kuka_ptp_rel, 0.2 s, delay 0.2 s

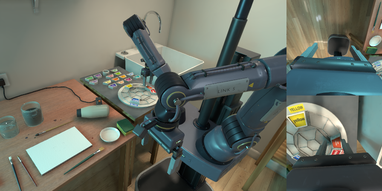R joints 53 27 -76 119 53 49 -72, -65 -507 60, 0 0 -100, -100 -6 0, 49. L joints -26 18 -3 92 -18 78 27, 427 127 279, 0 0 -100, 0 -100 0, 110. Torso joints 457. Base. Camera 715 363 720, -55 -63 -55, -79 60 10

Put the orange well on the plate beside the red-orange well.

R: PTP_REL {A1 -1.36, A2 6.71, A3 -0.98, A4 -8.74, A5 2.98, A6 6.55, A7 25.09}
R: GRIP(49.6)
L: PTP_REL {A1 0.02, A2 0.00, A3 -0.01, A4 0.05, A5 0.00, A6 -0.05, A7 -0.01}
